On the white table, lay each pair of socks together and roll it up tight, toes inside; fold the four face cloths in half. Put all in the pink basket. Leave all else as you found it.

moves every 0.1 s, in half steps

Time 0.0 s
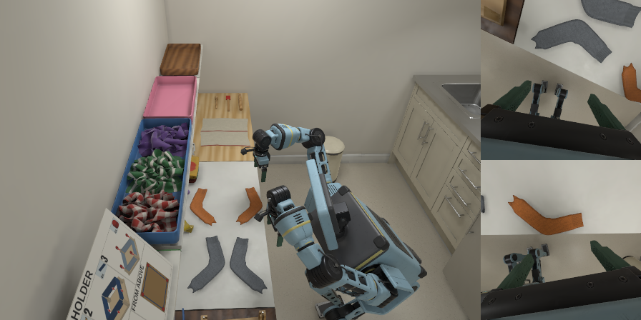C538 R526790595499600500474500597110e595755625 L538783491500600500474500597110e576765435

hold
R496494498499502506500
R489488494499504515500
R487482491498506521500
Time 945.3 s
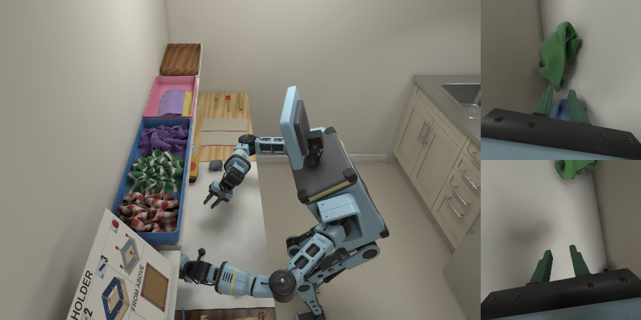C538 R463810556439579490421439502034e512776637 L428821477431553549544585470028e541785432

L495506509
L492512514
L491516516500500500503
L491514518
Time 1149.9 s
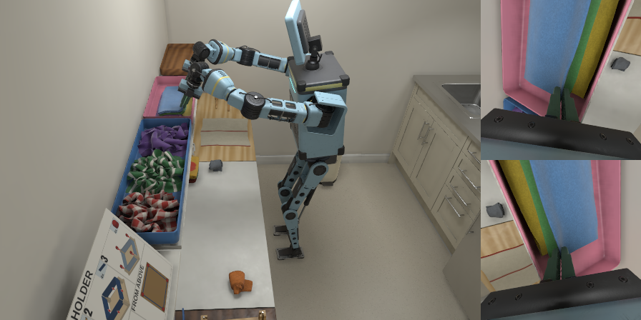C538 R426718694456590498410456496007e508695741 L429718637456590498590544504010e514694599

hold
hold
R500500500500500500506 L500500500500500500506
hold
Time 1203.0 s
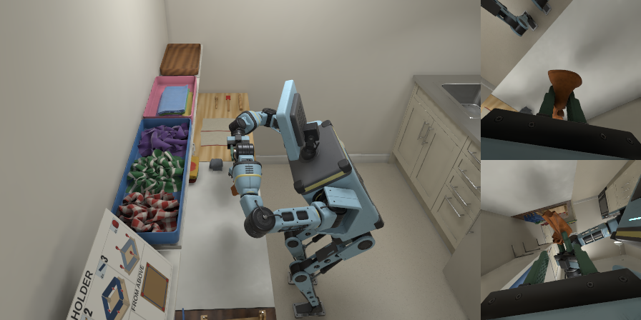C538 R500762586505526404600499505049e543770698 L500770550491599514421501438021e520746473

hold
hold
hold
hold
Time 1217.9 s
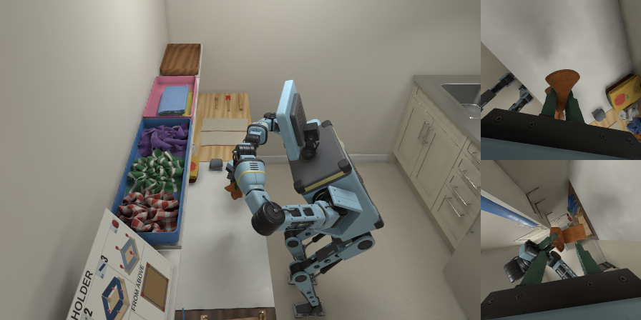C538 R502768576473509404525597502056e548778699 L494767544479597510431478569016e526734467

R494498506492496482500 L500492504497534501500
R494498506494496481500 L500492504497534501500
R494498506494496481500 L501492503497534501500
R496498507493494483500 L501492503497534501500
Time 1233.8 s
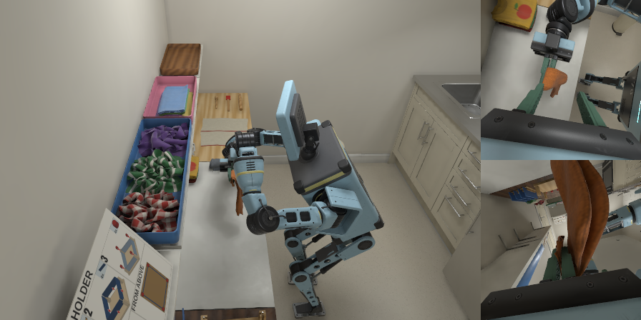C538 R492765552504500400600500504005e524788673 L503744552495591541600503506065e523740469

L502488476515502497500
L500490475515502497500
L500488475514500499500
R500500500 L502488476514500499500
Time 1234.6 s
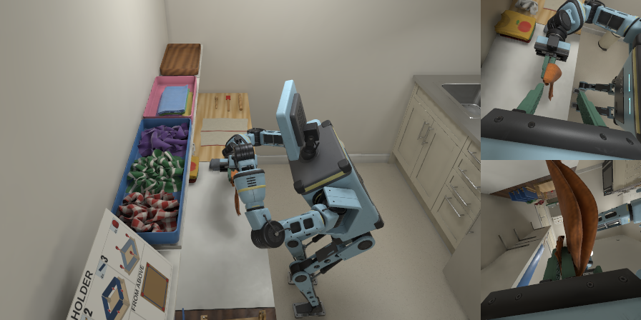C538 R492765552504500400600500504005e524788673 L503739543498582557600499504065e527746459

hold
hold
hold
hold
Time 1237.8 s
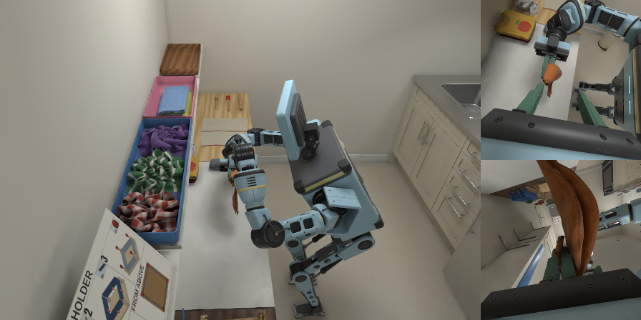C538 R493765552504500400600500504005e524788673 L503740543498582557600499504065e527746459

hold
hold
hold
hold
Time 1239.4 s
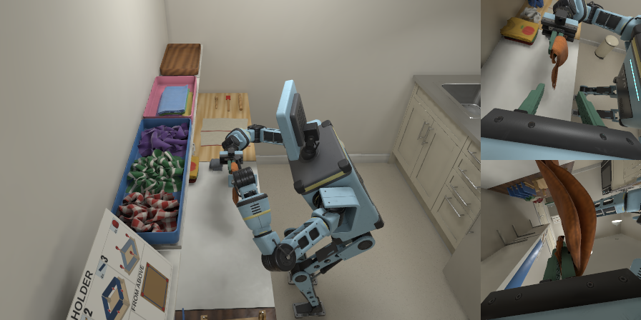C538 R492756556505500400600500505005e524783675 L502747528496572569600500505062e536760444

R499480506 L495536488513500500500
R499478506 L494538490513500500500e528536474
R502478505 L496540491513500500500e528534477
R502478505 L495540493513500500500e531536476
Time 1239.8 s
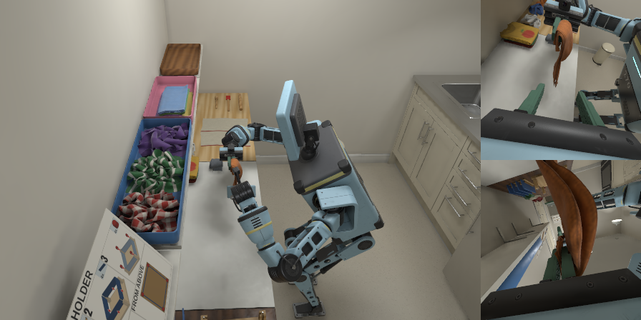C538 R492751557505500400600500505005e523781676 L501756526496565576600500505062e542768439

R500478504 L494538494513500500500
R499480506 L496538495513500500497
R499478506 L496538500513500500500
R500478504 L496538503512500499500
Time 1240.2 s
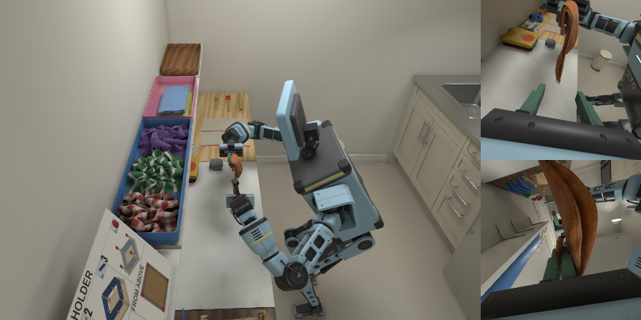C538 R492746558505500400600500505005e523778676 L500764525496557582600500505059e548775436

R500478504 L494540506512500499500
R500478504 L494540508512500499500
R500478504 L494540511512500502500
R500478504 L494538511512500502497
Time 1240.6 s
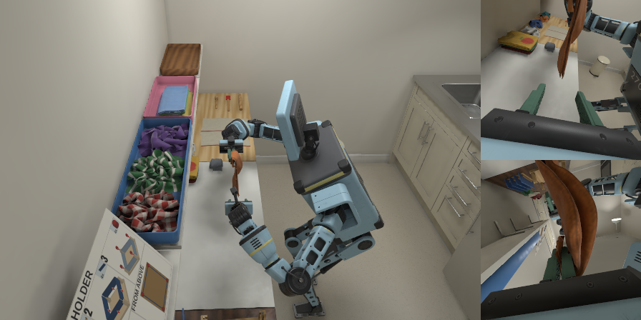C538 R492742559505500400600500505005e522776676 L499773527496549587600501505058e552782435

R500478504 L494538511512500499500
R500480504 L495538509512500499500
R500484504 L496530507509500500500
R499488502 L497520505504498500500
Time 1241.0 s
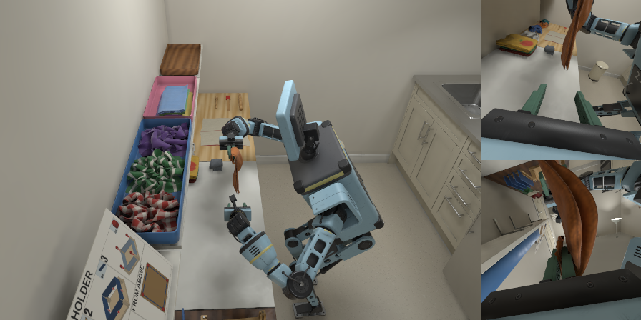C538 R492738560505500400600500505005e522773676 L498780529496543590600500505056e555788435

L498510504
L500504500500500500500
hold
L500500500
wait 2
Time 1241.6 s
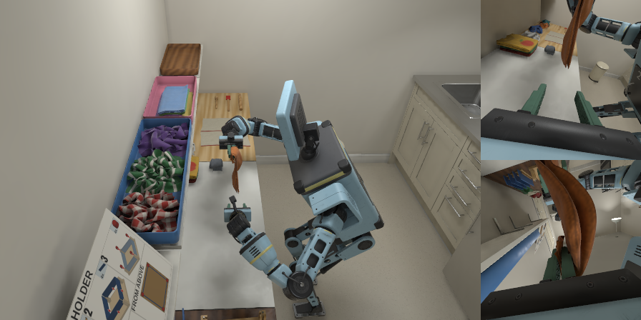C538 R492737560505500400600500505005e522773676 L497781529495542590600500505056e555789435

hold
hold
hold
hold
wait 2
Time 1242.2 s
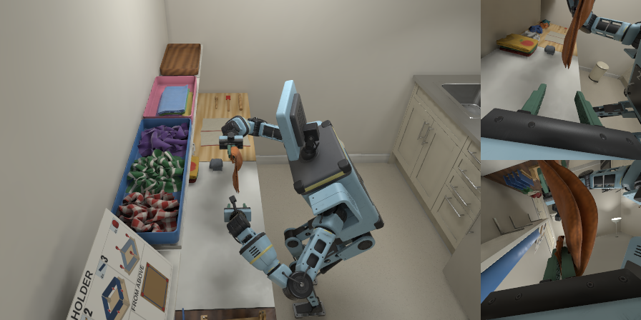C538 R492737560505500400600500505005e522773676 L497781529495542590600500505056e555789435

hold
hold
hold
L502494505
L502490513498500499497
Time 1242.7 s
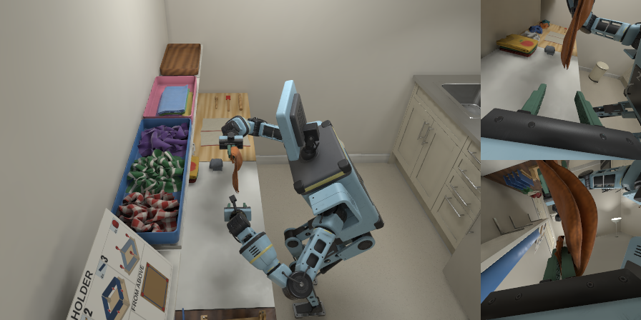C538 R492737560505500400600500505005e522773676 L498780530495543590600500505054e555789435

L503484520496500500500e480484507
L501482523493500501500
L500480525493500501500
L502480526494500499500
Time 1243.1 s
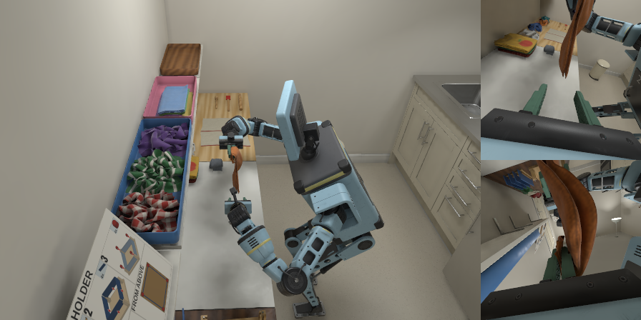C538 R492737560505500400600500505005e522773676 L498776535496547588600500505053e550786437

L503478524493500501500
L503480524493500501497
L502484526491500500496
L502488526494500499500
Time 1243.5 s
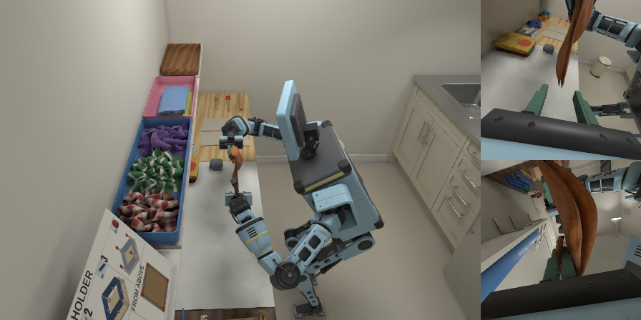C538 R492737560505500400600500505005e522773676 L498772541496552585600500505049e544783441

L501496528
L501506528
L499512527
L501516528500502500497
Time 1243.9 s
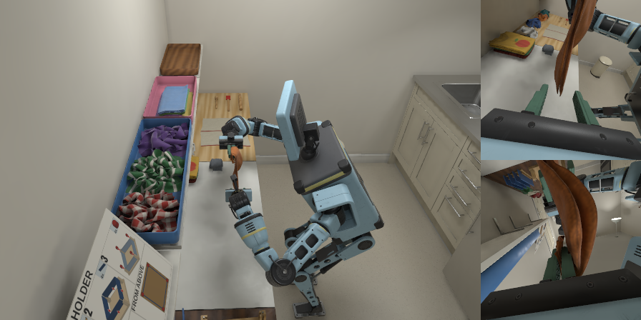C538 R492737560505500400600500505005e522773676 L498774547496552585600500505046e540783444

L500518530
L500518530
L498518529e489502512
L501518528
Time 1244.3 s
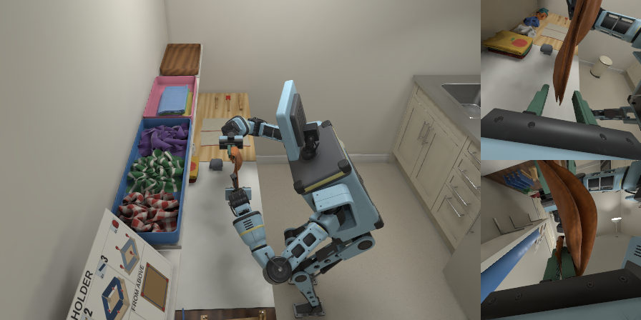C538 R492737560505500400600500505005e522773676 L498778553496553585600500504046e537784448

L499512522
L500508516
hold
hold
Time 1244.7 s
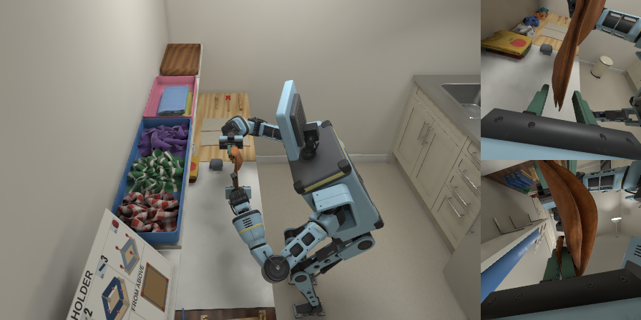C538 R492737560505500400600500505005e522773676 L498779556496552585600500504046e535785450

L500502500
hold
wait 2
L500500500500500500497
hold
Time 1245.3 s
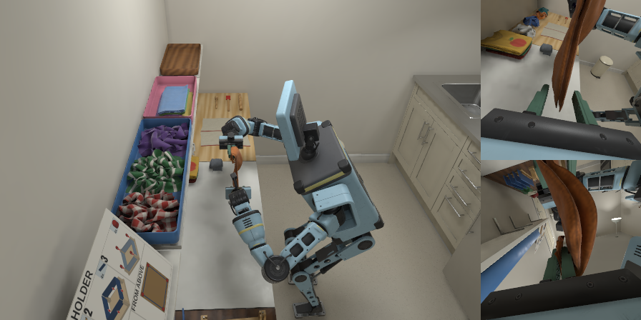C538 R492737560505500400600500505005e522773676 L498780556496552585600500504045e535785450

hold
L500500500500500500497
hold
L500500500500500500497
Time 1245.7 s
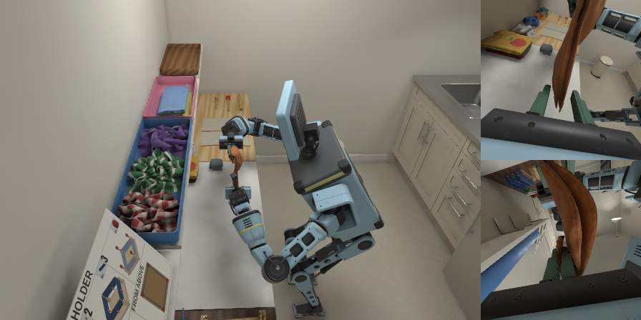C538 R492737560505500400600500505005e522773676 L498780556496552585600500504040e535785450

hold
hold
L500500500500500500497
hold
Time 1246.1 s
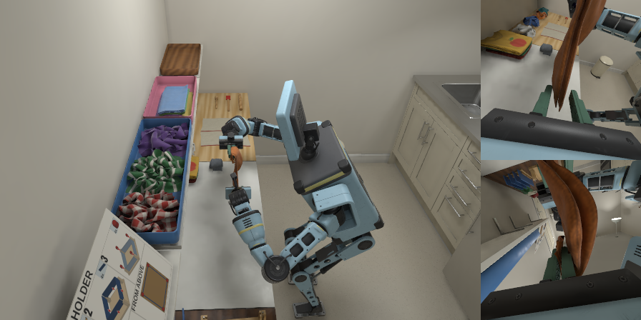C538 R492737560505500400600500505005e522773676 L498780556496552585600500504034e535785450

L500500500500500500497
hold
L500500500500500500497
hold
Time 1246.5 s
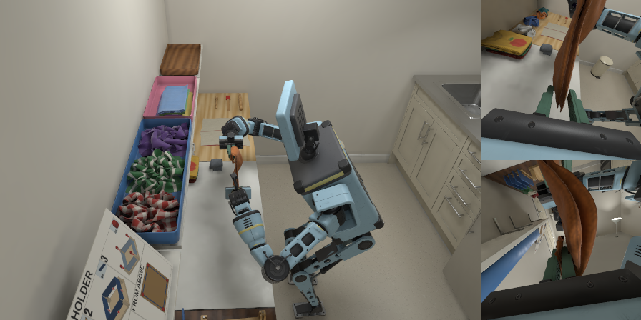C538 R492737560505500400600500505005e522773676 L498780556496552585600500504028e535785450

L500500500500500500497
hold
hold
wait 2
L500500500500500500497
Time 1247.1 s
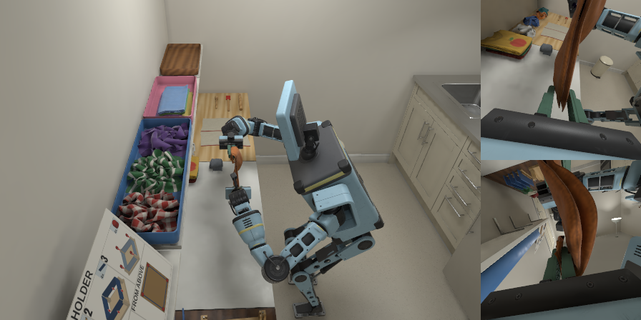C538 R492737560505500400600500505005e522773676 L498780556496552585600500504025e535785450

L500500500500500500496
L500500500500500500497
hold
L500500500500500500497
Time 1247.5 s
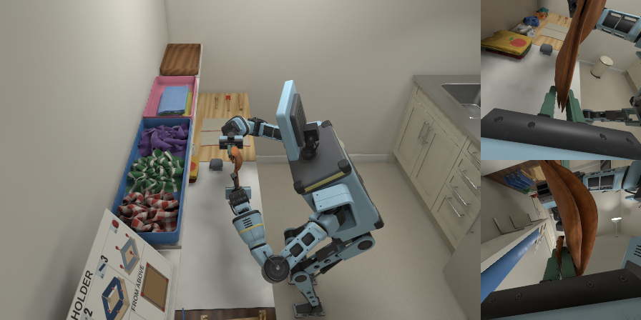C538 R492737560505500400600500505005e522773676 L498780556496552585600500504019e535785450

hold
L500500500500500500497
hold
L500500500500500500497
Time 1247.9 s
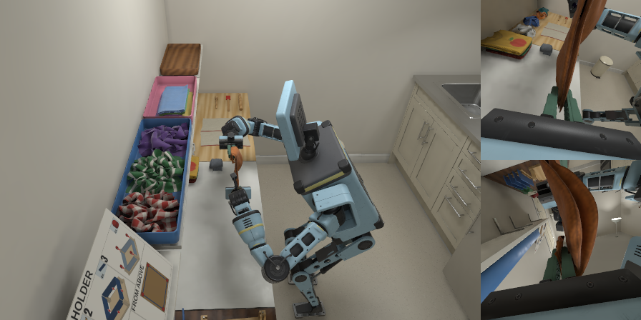C538 R492737560505500400600500505005e522773676 L498780556496552585600500504013e535785450

hold
L500500500500500500497
hold
hold
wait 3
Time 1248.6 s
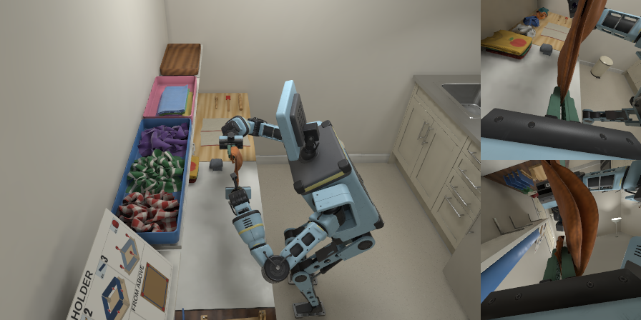C538 R492737560505500400600500505005e522773676 L498780556496552585600500504005e535785450

R494506499 L502496501503500499500
R487514500499500502500 L504492502506500501500
R479522500 L504488505511498501500
R475526500 L505486507515498501500
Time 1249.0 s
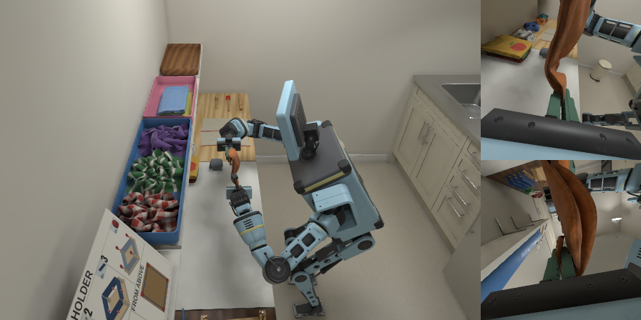C538 R489741560505500400600500505005e522775675 L499778557495547588600500505005e536786449

R473528499 L505484507516500500500
R473528499 L506486506516500500500
R474528497e498512492 L508484506518500501500
R476530498 L508486506518500501500
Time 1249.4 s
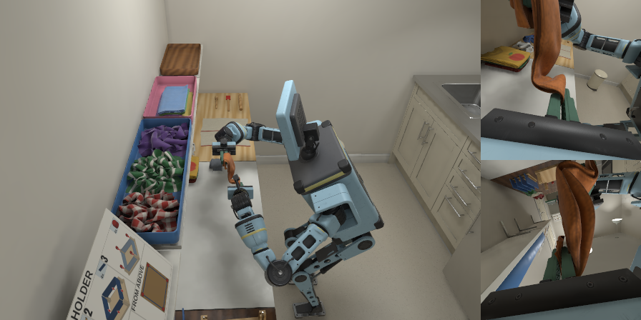C538 R483747559505500400600501505005e521779673 L500774558495536593600500505005e539790449

R478530499 L505486507515500501500
R480532499 L505486507515500501500
R486534497 L505484507516500500500
R491536495 L505484507516500500500
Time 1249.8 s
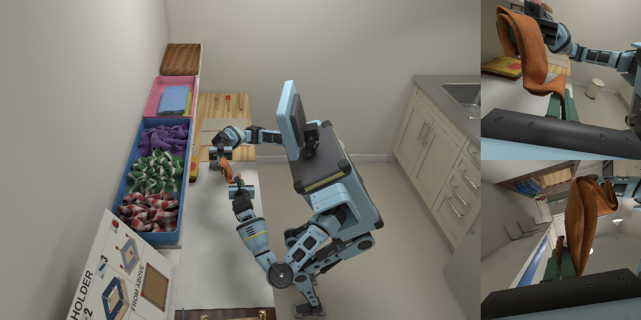C538 R480753559505500400600501505005e521783671 L501772559495526596600500505005e540794449

R493538496 L505486507516500500500
R493538496 L505486507517500502500
R493540496 L503486506517500502500
R494538494 L503486506516500500500
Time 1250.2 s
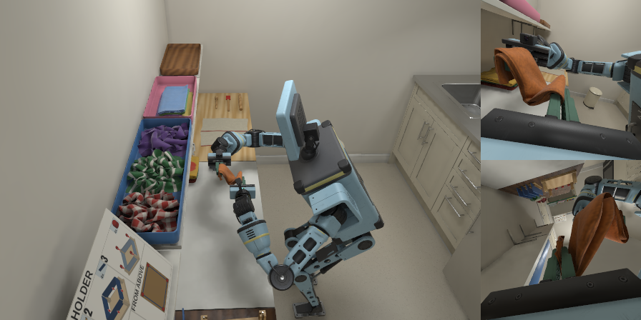C538 R478762558505500400600500505005e522789670 L502768561495513599600500505005e542799450

R494538494 L503486506516500500500
R496538495 L503484506515500501500
R497538496 L503484506515500501500
R500538496 L503486506516500500500
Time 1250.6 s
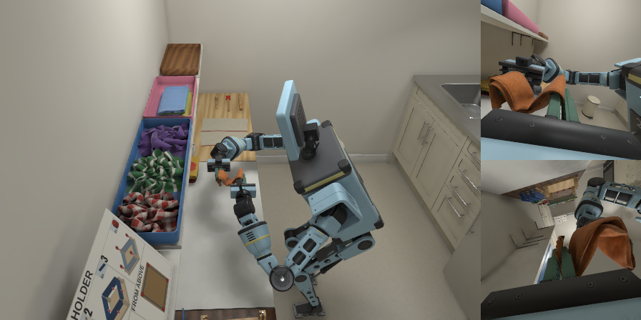C538 R477771557505500400600501505005e523794668 L503765562495501600600500505005e543804452

R505536496 L502486505516500500500
R509538496 L500488504516500500500e505520512
R514536496e512514507 L495488504517500502500
R515536497 L495488504517500502500
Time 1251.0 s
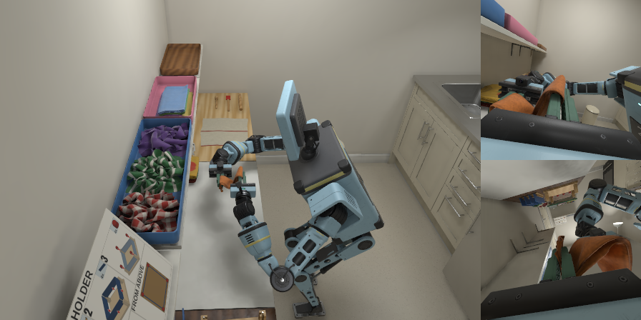C538 R479778556505500400600501505005e525798669 L503762563495489599600500505005e544809456

R517534498 L494486503516500500500
R517536498 L493488505516500500500
R517534498 L493488505515500501500
R515534497 L494488503515500501500
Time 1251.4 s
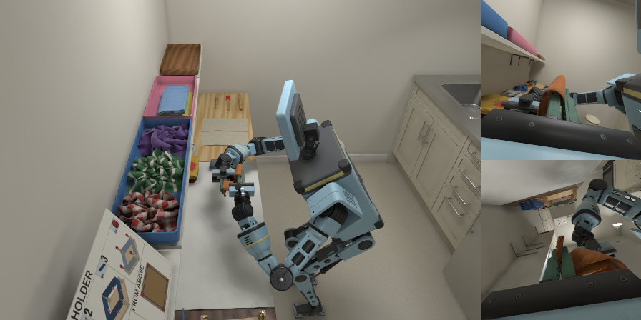C538 R483786556505500400600501505005e528802670 L501759564496477597600500505005e545814461

R516534495 L492488502516500500500
R516534495 L492490502516498500500
R514528496 L494492503513498500500
R510518498 L497494501509500500500
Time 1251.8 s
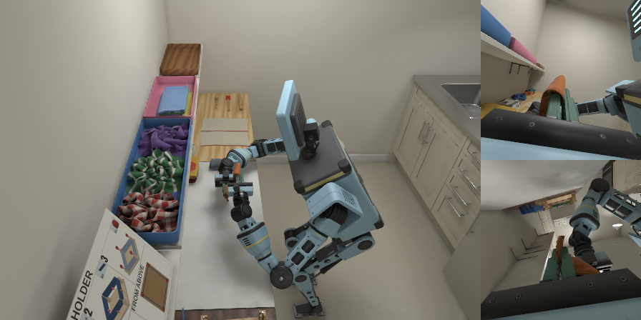C538 R486793555505500400600500505005e531806670 L500757565495467594600500505005e547820467

R505510498 L498496499
hold
R500500500
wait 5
R500500500500500500510
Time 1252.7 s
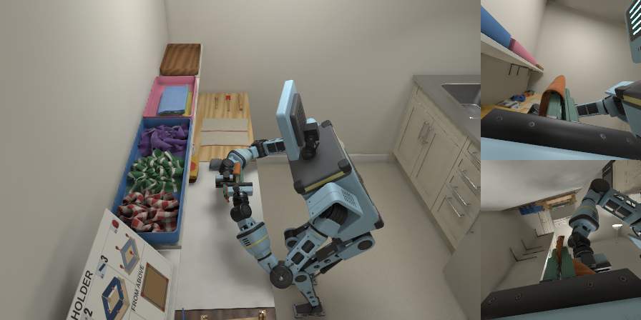C538 R487793555505500400600500505005e532807670 L500757565495466594600500505005e547821468

hold
hold
hold
R500500500500500500515
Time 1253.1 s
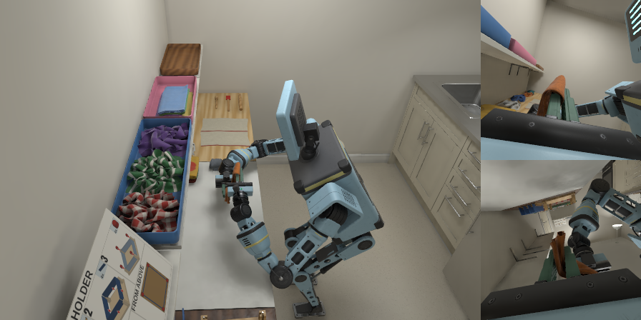C538 R487793555505500400600500505015e532807670 L500757565495466594600500505005e547821468

hold
hold
hold
hold
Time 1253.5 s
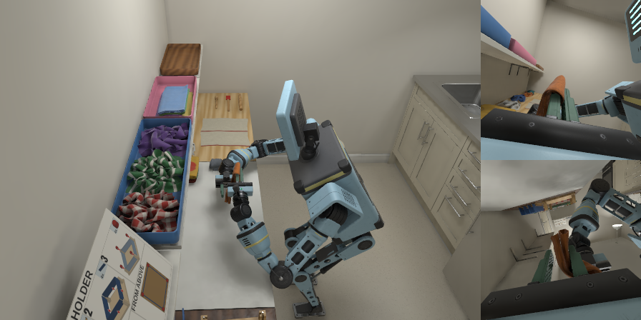C538 R487793555505500400600500505030e532807670 L500757565495466594600500505005e547821468

hold
hold
hold
hold
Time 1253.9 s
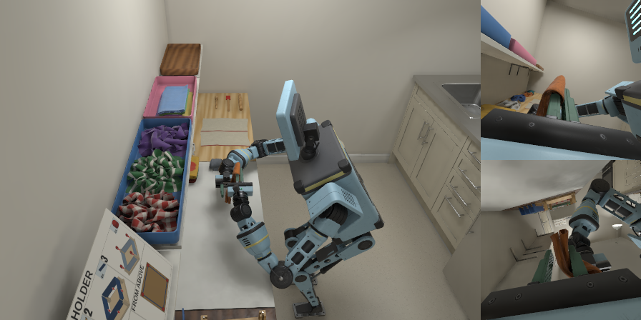C538 R487793555505500400600500505030e532807670 L500757565495466594600500505005e547821468

R498500512
R497502528500500500503
R496504541 L501500503
R494502549
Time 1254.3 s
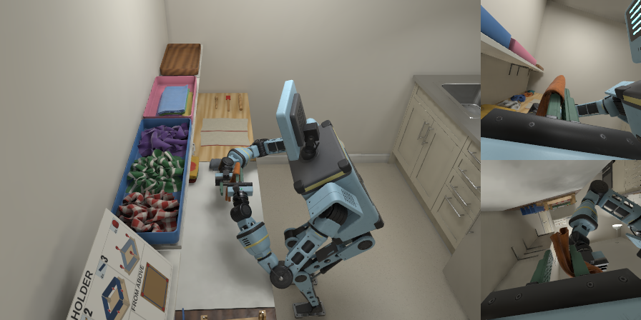C538 R486794560505500400600500505033e534807673 L500757565495466594600500505005e547821468

R494500554500502500500
R494500554500502500506
R498494551e517484532
R500490550500498500504e517482532
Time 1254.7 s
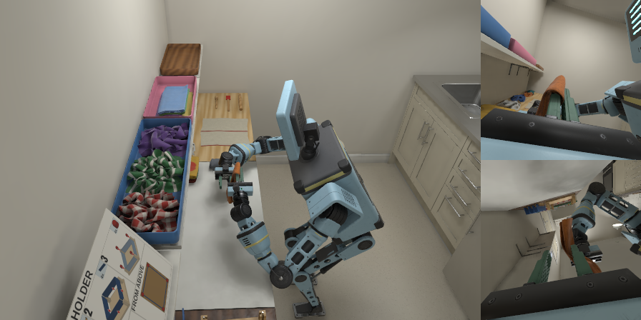C538 R485793572504500400600500504039e539805679 L500757565495466594600500505005e547821468

R502484551
R504482548
R505478541503500499500
R508472536504500500500
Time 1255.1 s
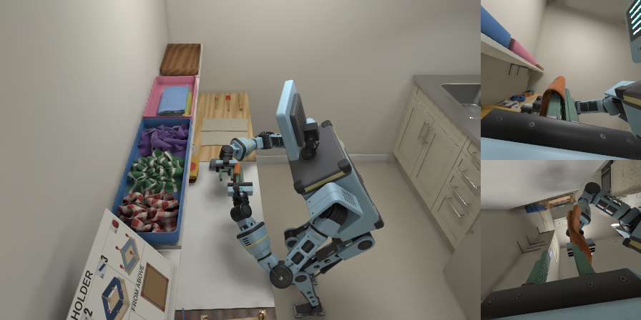C538 R485790582505501400600500505043e542801686 L500757565495466594600500505005e547821468

R510464528507500499500
R512460520511500501503
R512456516512500502500
R516454513512500499500
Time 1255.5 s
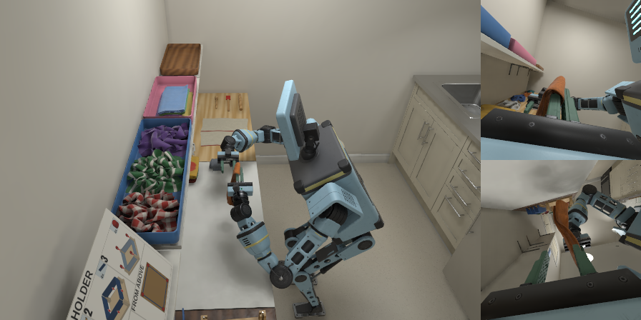C538 R487781587504508400600501504046e543794691 L500757565495466594600500505005e547821468

R515452510512500499500
R514452508512500499500
R514452503512500499500
R514454499511498501503
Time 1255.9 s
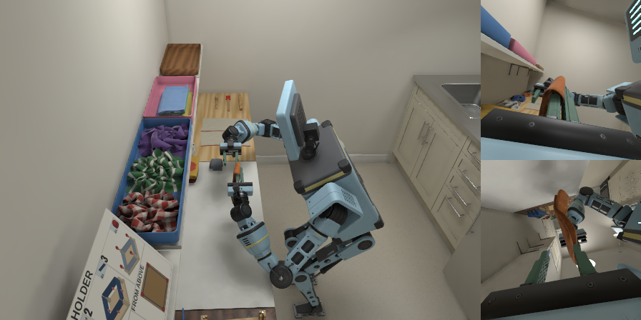C538 R490772589504516401600500504046e543785694 L500757565495466594600500505005e547821468

R515454492512498502500
R516454488512500499505
R513452484512500499500
R513454484511500501503e480460494
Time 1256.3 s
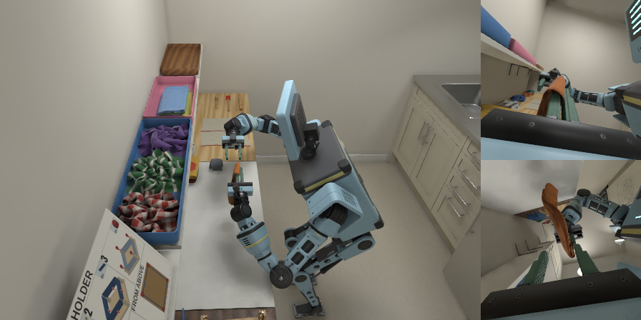C538 R494761587504525403600500504051e539778693 L500757565495466594600500505005e547821468

R514454483511500501500
R515454485511500501500
R511464488509500500500
R506476492507500499500
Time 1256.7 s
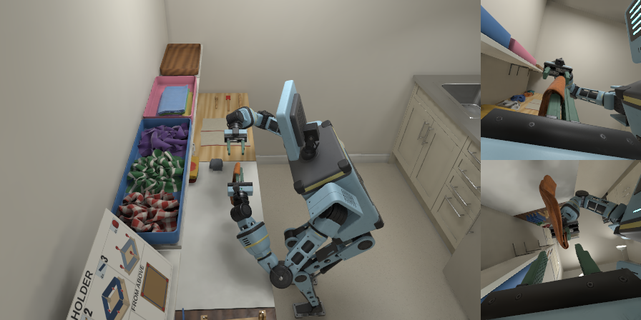C538 R497751583504533406600500504054e535770691 L500757565495466594600500505005e546821468

R503488495
hold
hold
hold
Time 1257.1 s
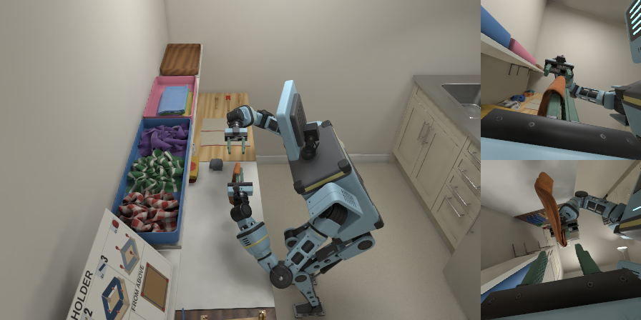C538 R497750583504535406600500504054e534768690 L500757565495466594600500505005e546821468

hold
hold
hold
hold
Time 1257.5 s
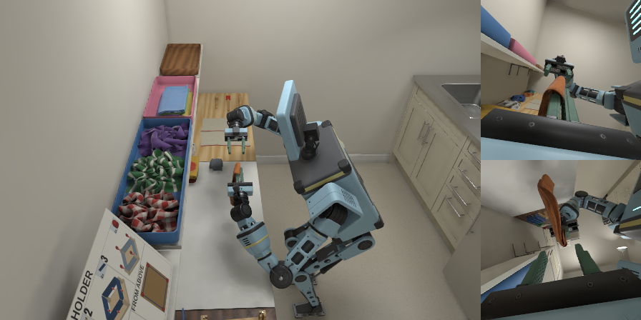C538 R497750583504534406600500504054e534768690 L500757565495466594600500505005e546821468

hold
hold
hold
hold
